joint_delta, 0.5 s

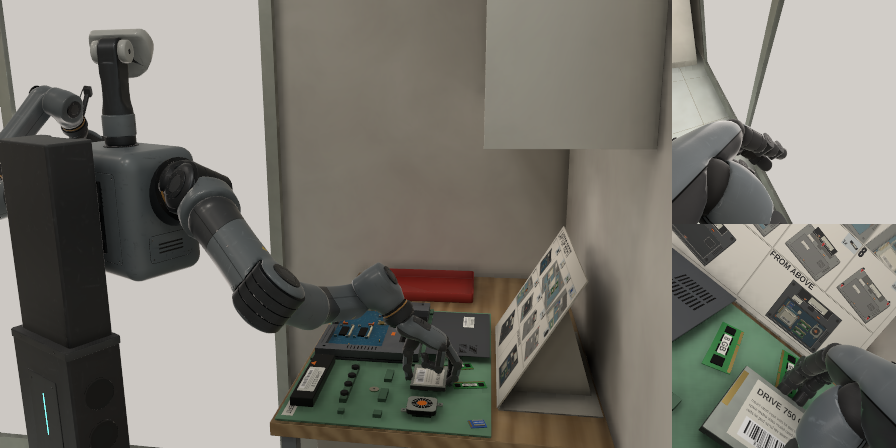R joints -29 62 -5 119 14 -71 93, 385 -512 28, 0 1 -100, 47 -88 -1, 65, tips 17 7 124, 27 88 125, 6 88 125, -13 40 63. L joints -41 54 86 133 -104 102 -66, 310 477 412, 75 -20 -63, 12 -90 43, 96, tips 17 13 122, 29 -106 123, 6 -107 125, -18 -107 121. Torso joints 683. Base. Camera -747 -1243 666, 74 63 -23, 65 -76 -3

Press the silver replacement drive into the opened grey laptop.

R495506509510508493500485t501519499i499490500m500491499r500501495 L500500500500500500500500 B500500500
